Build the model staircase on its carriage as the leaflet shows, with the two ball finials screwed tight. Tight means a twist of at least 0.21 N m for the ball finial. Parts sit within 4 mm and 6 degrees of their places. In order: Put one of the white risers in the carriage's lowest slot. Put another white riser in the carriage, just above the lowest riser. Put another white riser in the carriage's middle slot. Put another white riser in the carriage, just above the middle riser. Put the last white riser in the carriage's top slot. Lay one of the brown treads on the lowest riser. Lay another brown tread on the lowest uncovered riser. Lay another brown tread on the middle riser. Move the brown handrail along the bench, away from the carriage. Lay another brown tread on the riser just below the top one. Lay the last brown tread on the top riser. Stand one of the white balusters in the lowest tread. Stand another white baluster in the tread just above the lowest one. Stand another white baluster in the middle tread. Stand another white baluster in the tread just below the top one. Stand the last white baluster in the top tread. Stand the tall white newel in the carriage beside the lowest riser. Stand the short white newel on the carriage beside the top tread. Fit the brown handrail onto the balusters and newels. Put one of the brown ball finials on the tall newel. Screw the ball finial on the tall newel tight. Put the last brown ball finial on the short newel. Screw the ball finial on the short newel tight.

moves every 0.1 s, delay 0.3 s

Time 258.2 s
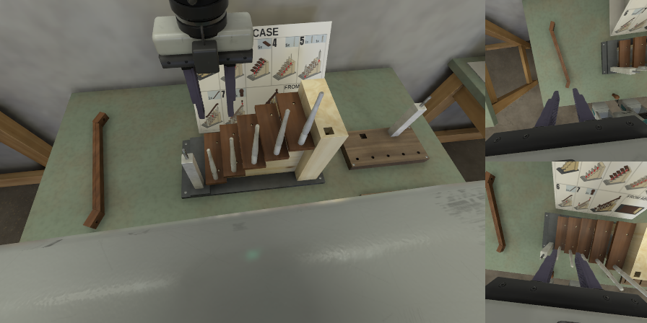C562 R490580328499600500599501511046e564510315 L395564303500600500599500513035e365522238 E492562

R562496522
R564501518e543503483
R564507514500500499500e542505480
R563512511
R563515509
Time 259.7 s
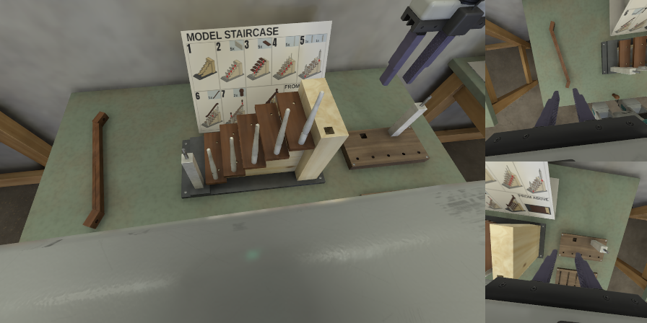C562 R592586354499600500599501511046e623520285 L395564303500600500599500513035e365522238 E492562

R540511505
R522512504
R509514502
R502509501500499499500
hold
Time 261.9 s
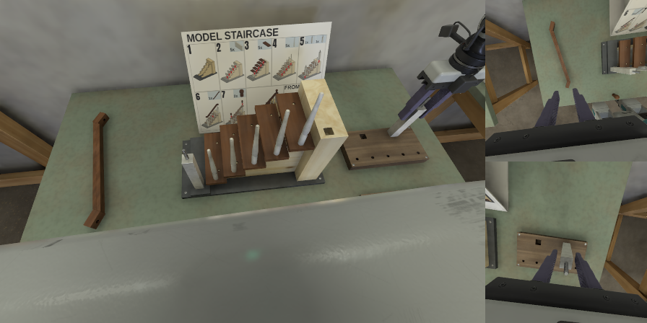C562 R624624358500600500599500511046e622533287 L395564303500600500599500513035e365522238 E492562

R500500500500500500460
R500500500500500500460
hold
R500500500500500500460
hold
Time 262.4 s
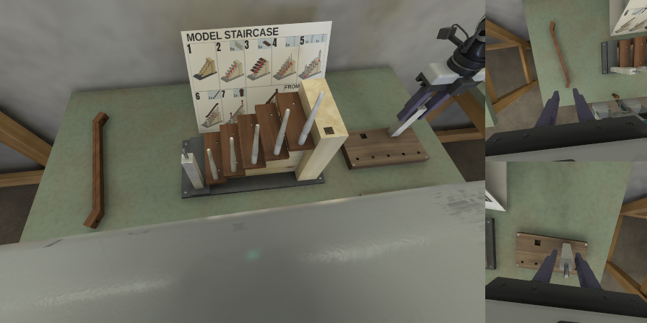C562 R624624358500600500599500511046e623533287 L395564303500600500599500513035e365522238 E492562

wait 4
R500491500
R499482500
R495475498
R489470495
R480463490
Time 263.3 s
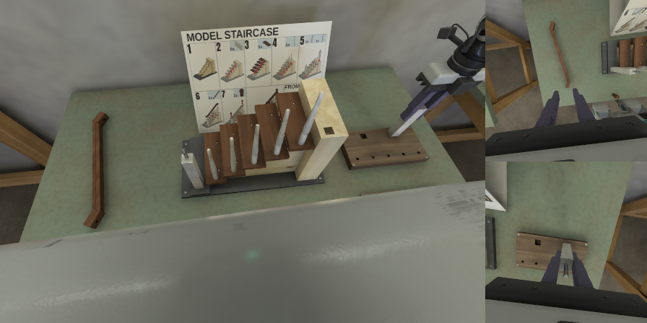C562 R624623358500600500599500511025e623532286 L395564303500600500599500513035e365522238 E492562

R470457486
R465453484
R464451483
R464451482
R463452482
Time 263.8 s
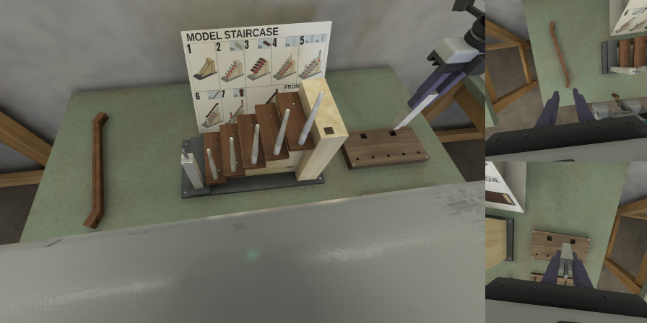C562 R616605354501600501599499511025e627527280 L395564303500600500599500513035e365522238 E492562

R461453482e497486503
R458455481e495485506
R455461479e493484508
R451468477
R447477475
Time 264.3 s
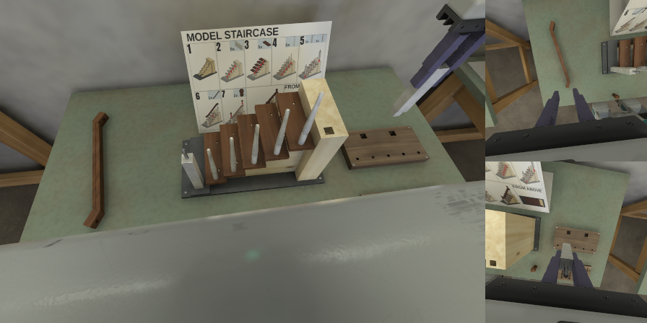C562 R596578345501600501599499511025e628521277 L395564303500600500599500513035e365522238 E492562

R444484474
R443490474
R444494474
R452497478e481487518
R464500483e484489514
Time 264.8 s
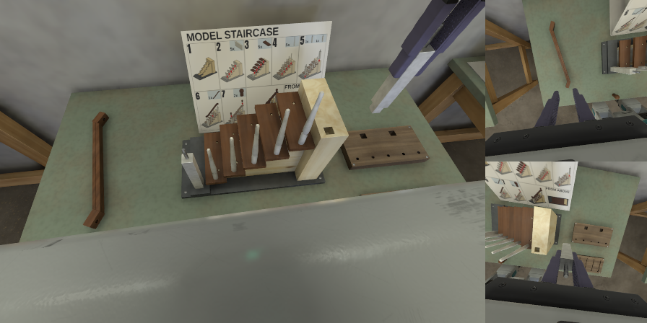C562 R569562332501600501599499511025e623513284 L395564303500600500599500513035e365522238 E492562

R478506490
R490511496
R497509499
hold
hold
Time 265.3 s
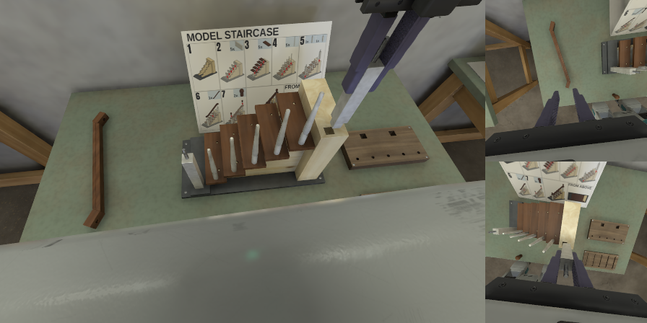C562 R547562321501600500599499511025e614508292 L395564303500600500599500513035e365522238 E492562

hold
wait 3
R500502501
R500504501
R501504501
R501503501
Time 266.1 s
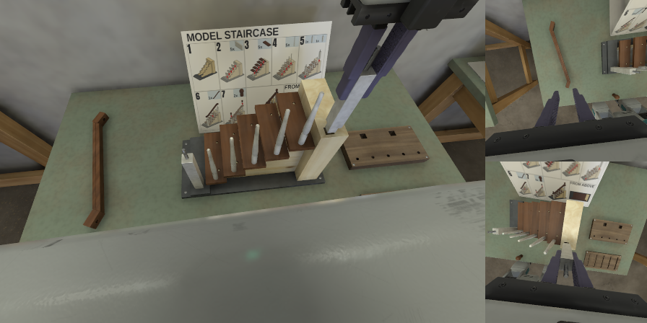C562 R546564321500600500599500511025e614509293 L395564303500600500599500513035e365522238 E492562

R500501501
R498500500
R499500499
hold
R501501499
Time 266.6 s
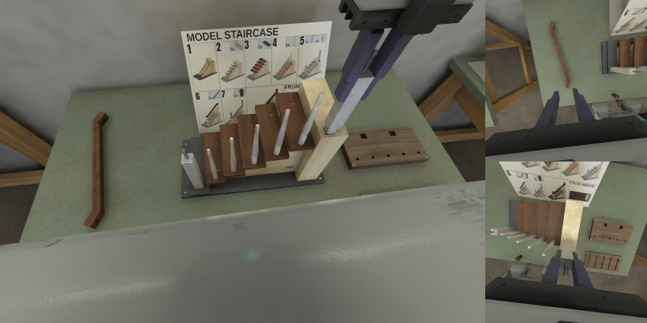C562 R546566322500600500599500511025e614509293 L395564303500600500599500513035e365522238 E492562

hold
R501501500
R500501501
R500501501
hold
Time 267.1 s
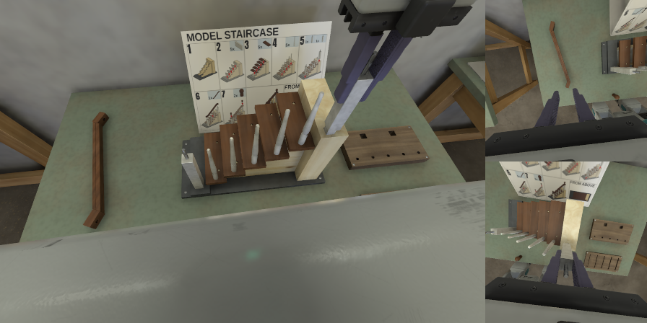C562 R546566321500600500599500511025e615510293 L395564303500600500599500513035e365522238 E492562

hold
R500504500
R500507500
R500508500
R500508500
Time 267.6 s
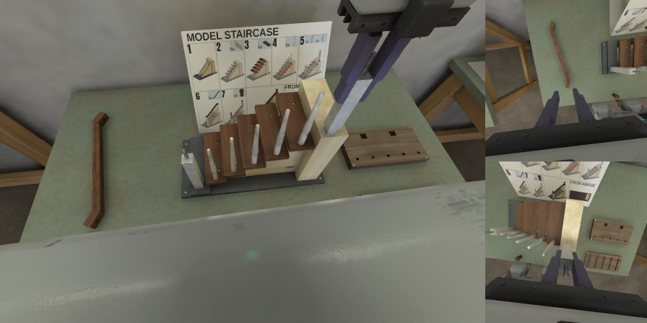C562 R546567321500600500599500511025e615510293 L395564303500600500599500513035e365522238 E492562

R500506500
R500503500500500500513
hold
hold
hold
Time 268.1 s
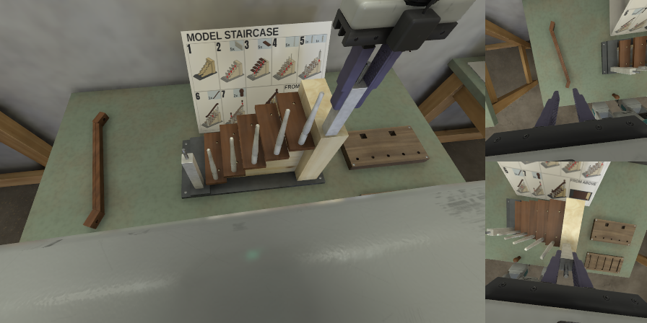C562 R546570321500600500599500511025e615511293 L395564303500600500599500513035e365522238 E492562

hold
hold
R500489500 L498509505500499500515
R500476500 L497521512500498500500
R499466500 L495536519500498500500
R500460500 L492547525500497500500
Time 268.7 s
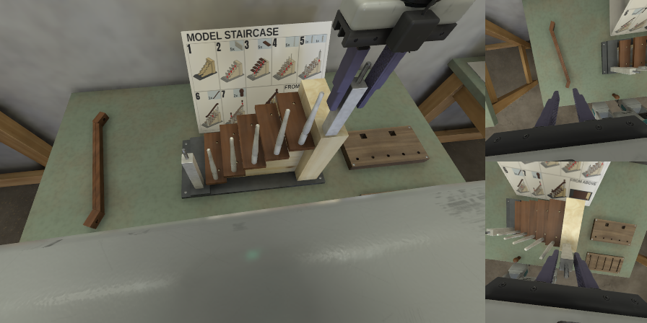C562 R546571321500600500599500511038e615511293 L395564303500600500599500513035e365522238 E492562

R504457501e495481497 L491553529500496500500
R510459502 L491556531501496500500
R528468506e509488484 L491557531501496500500
R545482509e519498477 L491557531501496501500
R551508510500499500500e525515477 L491556531501496501500
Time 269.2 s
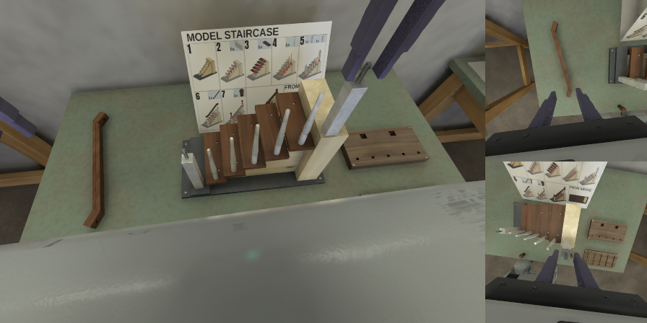C562 R547552321500600500599500511038e613504292 L392585314500600499598500518050e366526244 E492562

R549533510e527527477 L491556531501496500500
R546543509500499499500 L491556531501496500500
R541540509500499499500 L491554530502496501500
R531530506 L493545524502497501500
R521519504 L495534518501498500500
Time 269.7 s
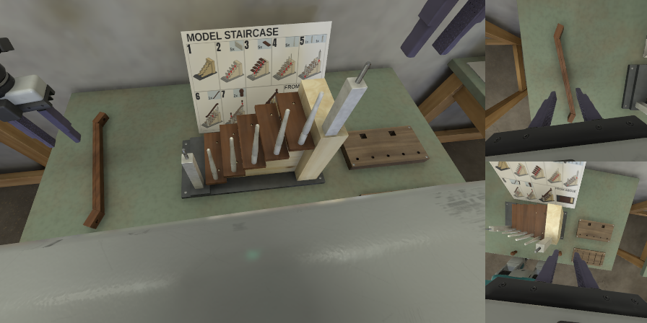C562 R568550326500600500599500512038e623508281 L387616330500600499597500526050e372536258 E492562

R510509502 L496525511
L498518505
R500500500500499500500 L500510501
hold
hold
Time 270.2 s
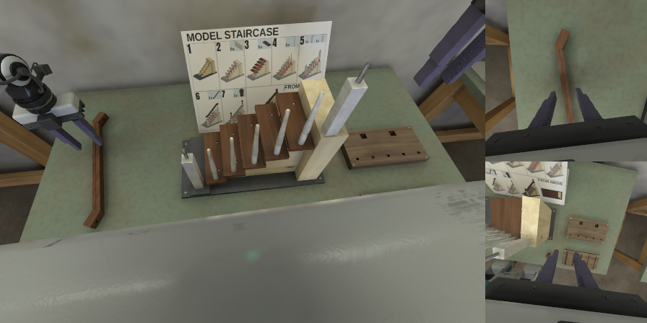C562 R583564329500600500599500513038e630517273 L384638342501600499595500530050e383547271 E492562

hold
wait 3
L500501500
L499503500
L500505500
L500505500
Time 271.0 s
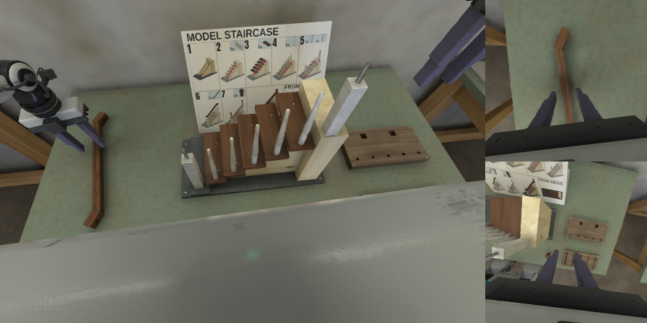C562 R583564329500600500599500514038e630517273 L384641342500600500595500530050e383548271 E492562

L500505500
L500505500
L500505500
L500505500
L500505500
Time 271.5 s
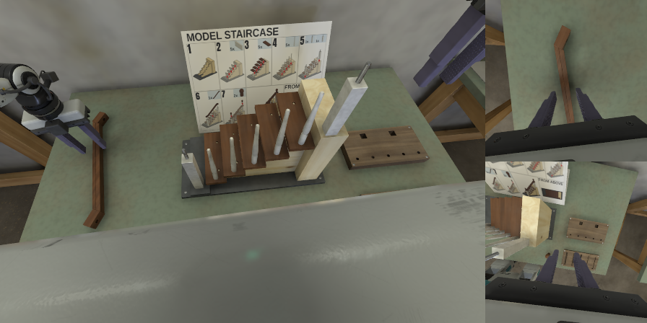C562 R583564329500600500599500514038e630517274 L383643342500600500595500530050e384549271 E492562

L500505499
L500505499
L500505500
L500505500
L499505500
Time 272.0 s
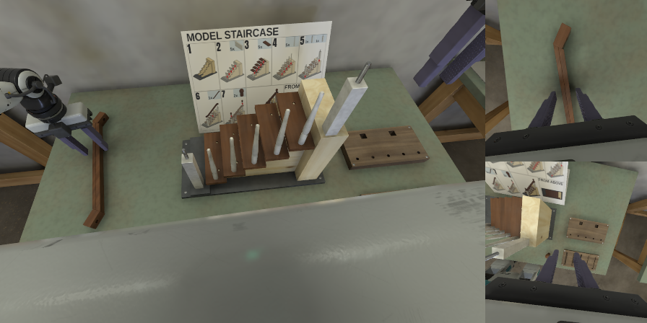C562 R583564329500600500599500514038e630517273 L383646342500600500595500530050e385550272 E492562

L499505500
L500505500
hold
L500501500
L500501500500499501460
